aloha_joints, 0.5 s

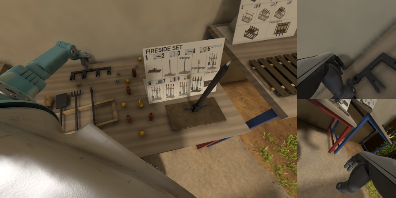R joints -60 33 10 102 17 5 17, 100 -419 560, -1 0 -100, 100 -1 -1, 50, tips 15 14 125, 21 80 125, 4 79 125. L joints 22 57 -4 55 45 -42 25, 464 702 675, 0 0 -100, -71 -70 0, 20, tips 17 -22 106, 17 -71 108, 6 -43 74. Torso joints 207. Base. Head 33 59. Camera 169 37 1245, 44 28 -85, 54 -84 0
[0.387, 1.001, -0.077, 0.954, 0.779, -0.738, 0.432, 0.21, 0.017, -0.022, 0.106, 0.017, -0.071, 0.108, 0.006, -0.043, 0.074, -1.047, 0.582, 0.167, 1.772, 0.305, 0.080, 0.304, 0.52, 0.015, 0.014, 0.125, 0.021, 0.080, 0.125, 0.004, 0.079, 0.125, 0.207, 0.000, 0.000, 0.000, 0.572, 1.024]

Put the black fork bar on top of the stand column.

[0.474, 0.920, -0.119, 0.784, 0.772, -0.637, 0.340, 0.21, 0.017, -0.022, 0.106, 0.017, -0.071, 0.108, 0.006, -0.044, 0.075, -1.047, 0.582, 0.167, 1.772, 0.305, 0.080, 0.304, 0.52, 0.015, 0.014, 0.125, 0.021, 0.080, 0.126, 0.004, 0.080, 0.125, 0.207, 0.000, 0.000, 0.000, 0.572, 1.024]
